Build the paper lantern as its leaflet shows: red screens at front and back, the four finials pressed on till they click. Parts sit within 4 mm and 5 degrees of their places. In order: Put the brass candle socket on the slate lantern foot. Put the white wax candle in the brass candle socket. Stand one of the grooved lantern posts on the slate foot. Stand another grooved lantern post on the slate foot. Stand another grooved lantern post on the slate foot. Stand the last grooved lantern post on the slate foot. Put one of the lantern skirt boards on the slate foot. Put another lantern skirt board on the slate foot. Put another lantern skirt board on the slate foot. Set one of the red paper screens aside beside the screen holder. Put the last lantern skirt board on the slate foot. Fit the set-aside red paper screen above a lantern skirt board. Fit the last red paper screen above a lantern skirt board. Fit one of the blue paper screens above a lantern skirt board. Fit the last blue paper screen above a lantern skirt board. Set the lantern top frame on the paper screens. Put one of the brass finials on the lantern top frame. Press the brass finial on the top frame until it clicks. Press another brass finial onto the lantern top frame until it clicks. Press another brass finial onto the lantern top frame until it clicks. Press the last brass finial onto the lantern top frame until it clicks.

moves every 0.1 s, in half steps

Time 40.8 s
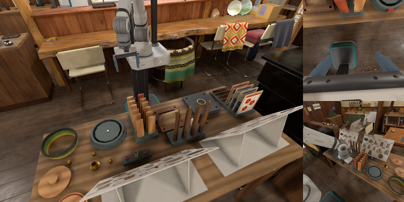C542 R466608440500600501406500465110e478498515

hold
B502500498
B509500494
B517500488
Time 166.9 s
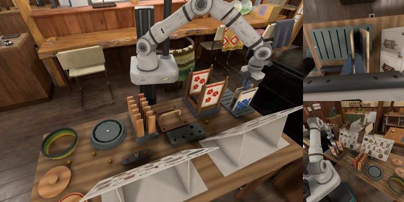C542 R636635422500600500535500406006e564530457

hold
hold
R500496500
R500478500
R500454500500504500500
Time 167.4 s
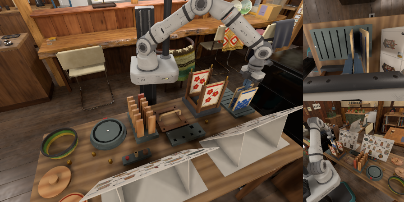C542 R636633422500600500535500406003e564530458

R497422501500518500500
R496396500500534500500
R491378499500546500500
R484370500502552501500
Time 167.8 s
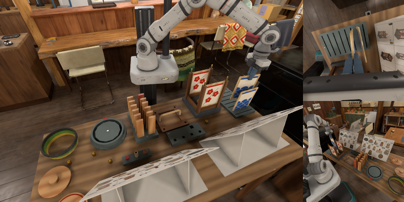C542 R635613422500600500514500401003e558522460

R475368499502552501500
R465372500502552501500
R449380500500552500500
R434388498500552500500
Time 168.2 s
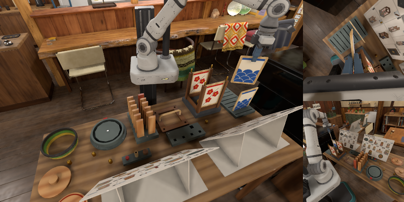C542 R628586422501600500475500403003e547512464

R414406495502550501500
R400426496501548503500
R384452496501550503500
R374474497502552501500
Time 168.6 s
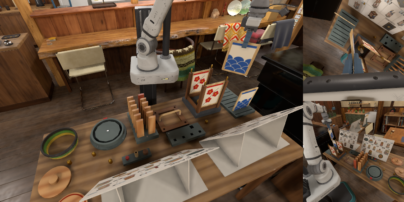C542 R607570421500600500441500419003e529501470

R368490495502552501500
R368498495499550502500
R373500494499548502500
R384500496502544501500
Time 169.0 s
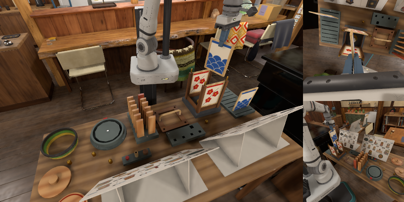C542 R580569420500600500416500446003e510494478

R410502495502536501500
R439506496499524502500
R468508499499514502500
R486508501
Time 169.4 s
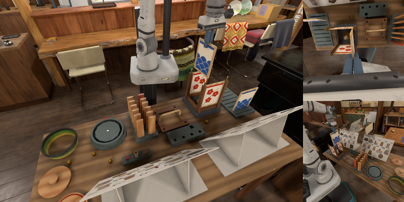C542 R566570420500600500407500464003e501493484

R496506500500502500500
hold
hold
hold
R495504501499504502500
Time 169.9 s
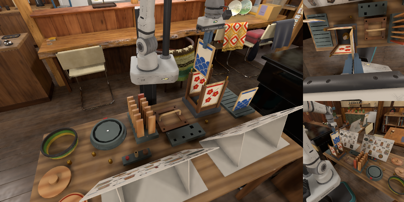C542 R565570420500600500406500465003e501493484

R491512504499506502500
R492522505497504501500
R497532501
R500530500
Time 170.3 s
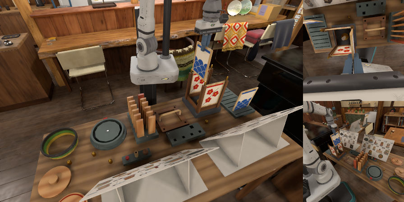C542 R564575420499600498405499468003e501493484

R500524500
R500518500
R500514500
R500508500
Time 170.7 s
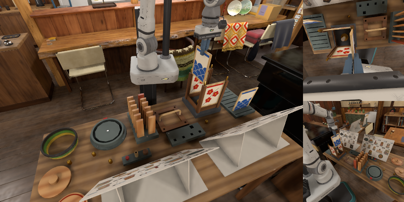C542 R564579420500600498405499468003e502493484

hold
hold
R500500500
R500504500
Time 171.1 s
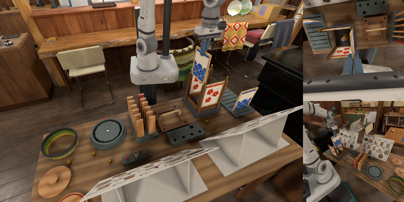C542 R564580420500600498405499468003e502493484

R498526499
R498552499
R501576498
R500592500
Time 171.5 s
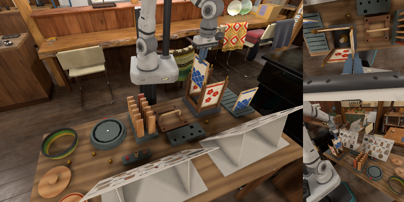C542 R564592420499600499405499468003e504493481

R500598500
R500598500
R498590499
R498580499
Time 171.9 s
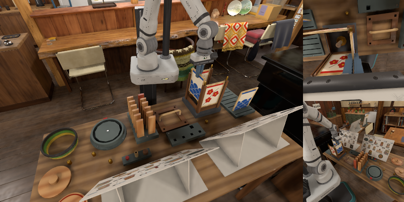C542 R564612420499600499405499467003e512496473

R500560500
R500540500
R499520502
hold
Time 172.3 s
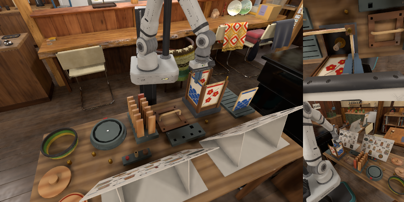C542 R563620420500600499405499467003e516498469

hold
hold
hold
R500498500500502500513
hold
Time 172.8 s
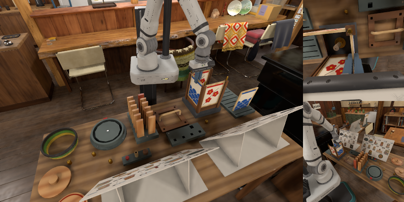C542 R563620420500600499405499468008e516498469

hold
hold
hold
hold
R500476500
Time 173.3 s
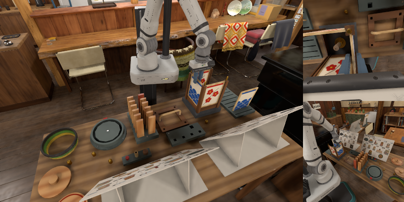C542 R563619420500600499405499468016e516497469

R501452498500498500500
R507440500500488500500
R521446501502476501500
R549456496502464501500
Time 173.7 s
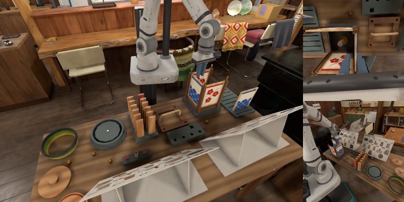C542 R565609420500600499408499460016e512496473

R576468494500456500500
R600480492500448500500
R612492492500442500500
R617498491500440500500
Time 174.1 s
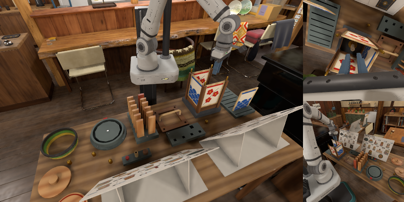C542 R588604418499600499433499426016e522499469

R617502491501440498500
R617506491501440498500
R617510491500440500500
R616518493500440500500
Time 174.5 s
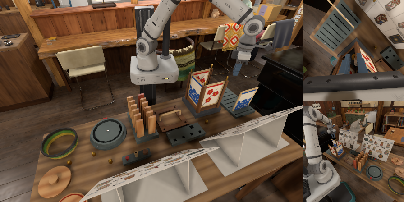C542 R610605416499600500467499406016e539508462

R614526493501440498500
R605540493499442497500
R593554493498444499500
R571566494498448499500
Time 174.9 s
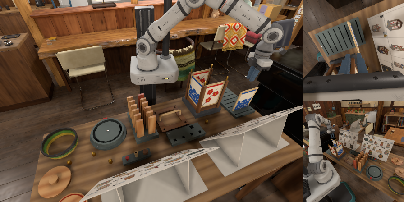C542 R634614415499600500514500401016e557523457

R547576495501454498500
R523576497501468498500
R510572499498482499500
R502562501498492499500
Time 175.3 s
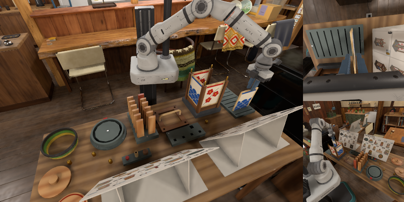C542 R639630414499600500535500406016e565533454

R499550502
R498528499
hold
hold
hold
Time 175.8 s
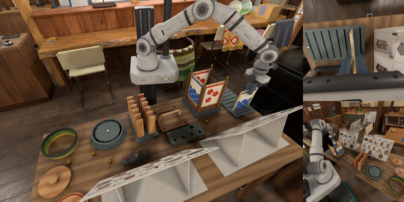C542 R639635414500600500535500406016e566535453

hold
R500500500500500500484
hold
hold
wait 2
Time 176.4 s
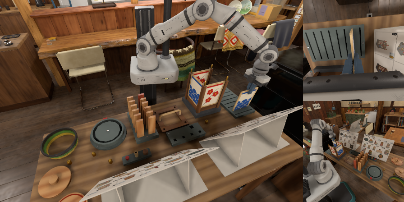C542 R639635414500600500535500406004e566535453

hold
R500496500
R500478500
R500454500500504500500
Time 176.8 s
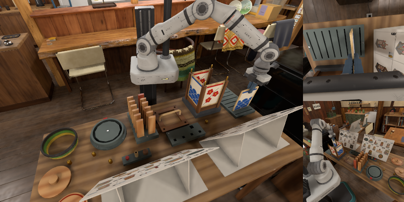C542 R639632414500600500534500406003e566534454

R499422502500522500500
R497398501500542500500
R495380501500556500500
R491374504502562501500
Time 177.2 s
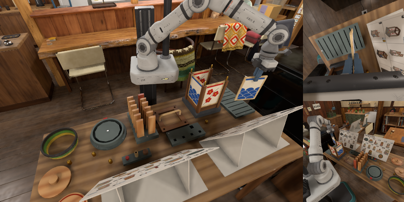C542 R638614414500600500509500400003e561527456

R485372505502562501500
R479372508500562500500
R469374512500562500500
R457382517502562501500
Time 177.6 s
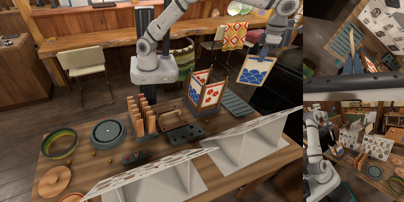C542 R633583417500600500458500409003e553518460

R445402521502558501500
R435426524500552500500
R421454530500548500500
R412478534502548501500
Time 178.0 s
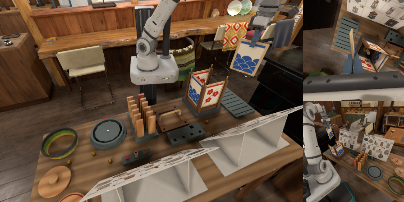C542 R618570422500600500427500432003e539507466

R403492538502550501500
R403498538502552501500
R419500531500542500500
R445504521500528500500
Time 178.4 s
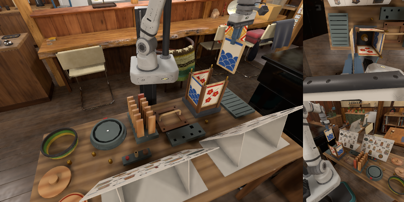C542 R599570429501600500409501460003e522498475

R471506510501516503500
R488506504501508503500
R497504501500504500500
hold
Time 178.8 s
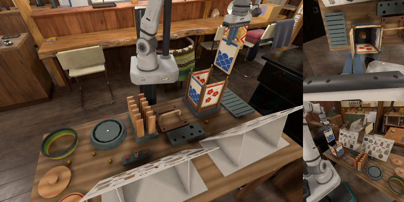C542 R597571430500600500406500465003e519497477

hold
R493504503500502500500
R490512506500506500500
R492522505
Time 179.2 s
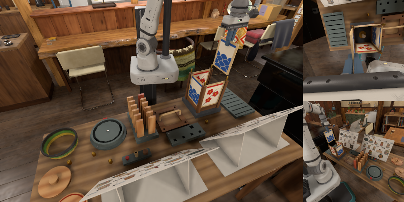C542 R596573431500600500405500468003e518496477

R497528501
R500528500
R500522500
R500518500
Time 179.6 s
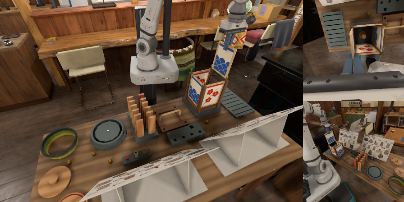C542 R595578431500600500405500468003e518496477

R500516500
hold
hold
hold
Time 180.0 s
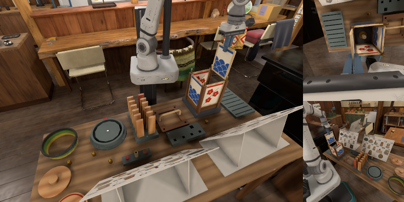C542 R595580431500600500405500468003e519497477

R500526500
R500554500
R500578500
R500590500
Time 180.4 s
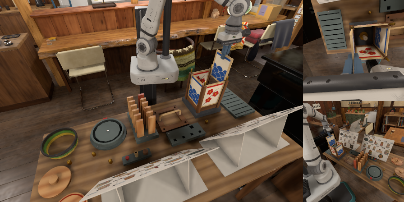C542 R595592431500600500405500468003e521498475

R500598500
R501598498
R498592499
R498580499
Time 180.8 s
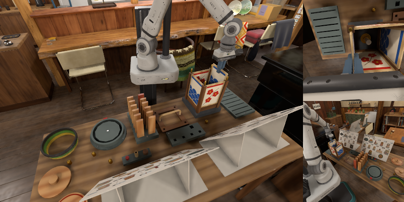C542 R595613431500600500405500468003e529501471

R498560499
R500540500
R500520500
hold
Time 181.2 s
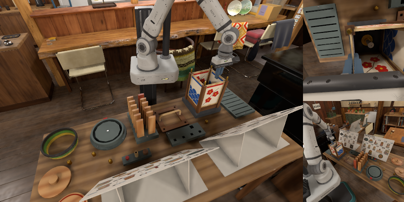C542 R595620431500600500405500467003e533504468

hold
hold
R500498500500500500513
hold
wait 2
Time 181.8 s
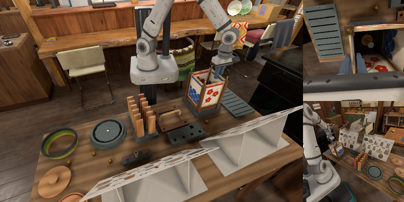C542 R595620431500600500405500467015e533504468

hold
hold
hold
hold
R500474500500500500520
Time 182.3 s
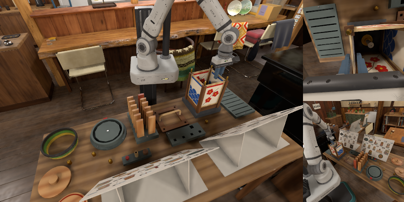C542 R595620431500600500405500467016e533504468

R497450501
R484444495500490500500
R467456485500478500500
R438474468500466500500
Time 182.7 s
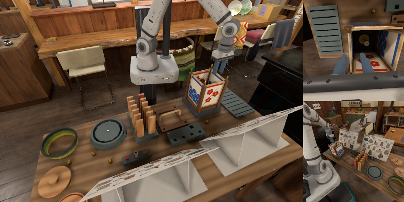C542 R592610429500600500408500460036e527500471

R408488455499454502500
R389496448499446502500
R382498444499440502500
R381500443499440502500
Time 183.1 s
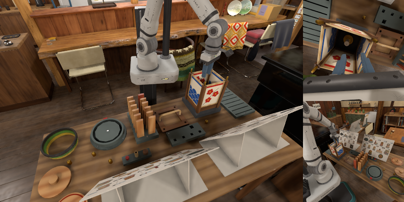C542 R571608419500600500429500429036e515497471

R379502442499440502500
R381506443499440502500
R384512445499440502500
R395532449499444502500
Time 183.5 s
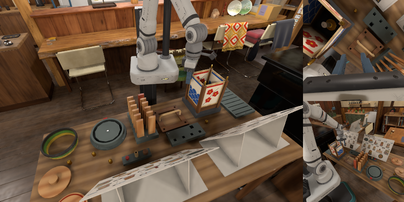C542 R546610407501600501466501406036e507495470

R408554455499446502500
R427580463499446502500
R442602472498444503500
R462616482496444502500
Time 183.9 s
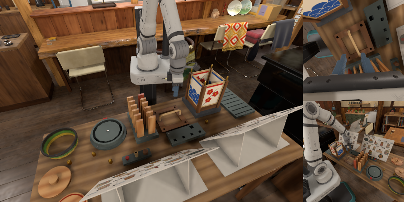C542 R530625399500600501506501400036e507499458

R478618489497446501500
R489596496499460502500
R496568500499478502500
R500534500498490499500
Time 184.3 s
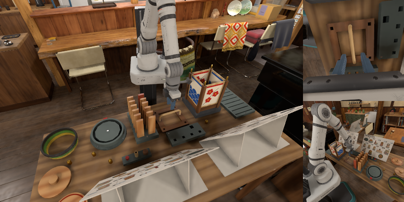C542 R527645398500600500535500406036e511507442

hold
R500500500
hold
R500502500
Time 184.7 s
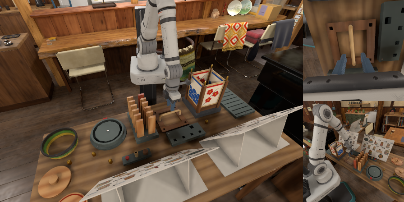C542 R527647398500600500536500407036e511508441

R501520503
R503538507
R505550508
R504552505
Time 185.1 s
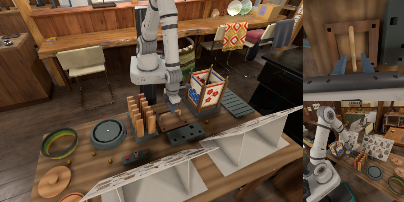C542 R527655399500600500536500407036e514511437

R501548503
R499540502
R500522500
R500506500
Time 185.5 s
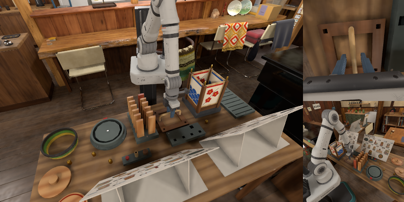C542 R527662399500600500536500407036e516516430

hold
hold
R500500500500500500464
hold
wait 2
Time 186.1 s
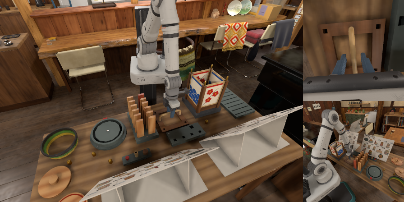C542 R527662399500600500536500407033e516517430

hold
hold
hold
hold
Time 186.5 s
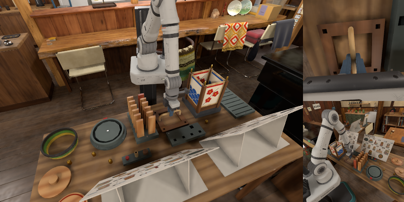C542 R527662399500600500536500407011e516517430

R500496500
R500480500
R500458500
R501426503
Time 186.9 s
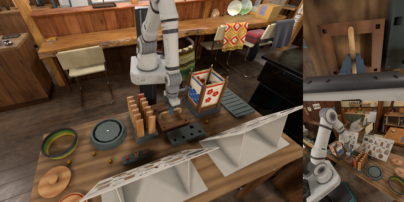C542 R527656399500600500536500407011e515514433

R502402501500502500500
R504384500
R508376502
R514374504
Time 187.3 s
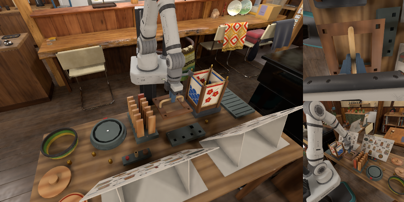C542 R528635399500600500535500406011e509502452

R519374504500502500500
R525376505
R533378508
R548386513
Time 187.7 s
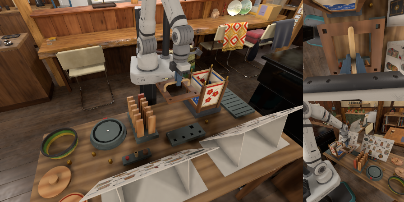C542 R533608401500600499535499406011e503495470

R561400515502502501500
R571426517
R579450519501502498500
R593474523
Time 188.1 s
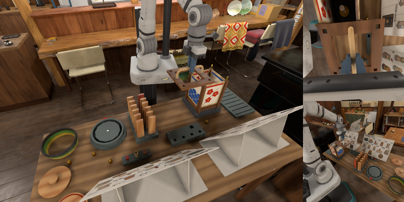C542 R550591405500600500533500406011e503494476

R606490526
R607500527
R601502526
R578504521501502498500
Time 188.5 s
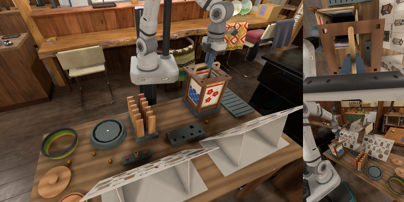C542 R571590411499600500533500406011e511496473

R553506513
R527506505
R512506503
R503504502
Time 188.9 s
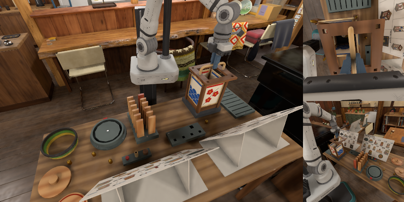C542 R577592412500600500532500405011e515497471

hold
hold
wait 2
R506504529
R513510557
